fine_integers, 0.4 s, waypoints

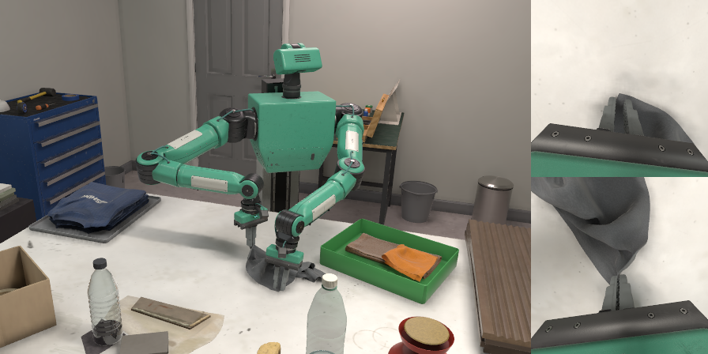R 489 -270 876, -1 0 -100, 42 -91 -1, 2. L 679 -220 815, 11 -16 -98, -59 -80 7, 14. Base. Camera 1967 -615 1687, -90 24 -35, 25 97 2
48942,-26973,87591,-30655,-6664,148,200,67922,-21951,81455,28642,-9338,2300,1363,0,0,0

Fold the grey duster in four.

48923,-26975,87605,-30654,-6668,152,403,67578,-22482,81055,28687,-9350,2184,436,-4,-1,-1
